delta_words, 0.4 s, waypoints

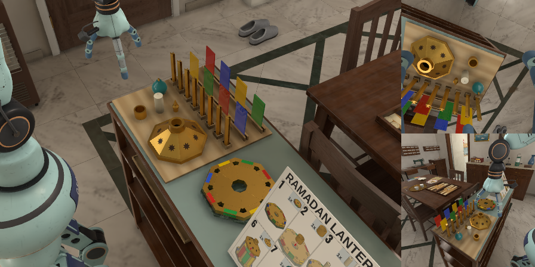R -236 744 970, 0 100 0, -36 0 93, 142, tips 0 -82 147, 71 41 147, -71 41 147. Base. Camera 1052, -1 74 67, 100 1 0

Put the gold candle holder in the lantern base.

R right 0 B507556561
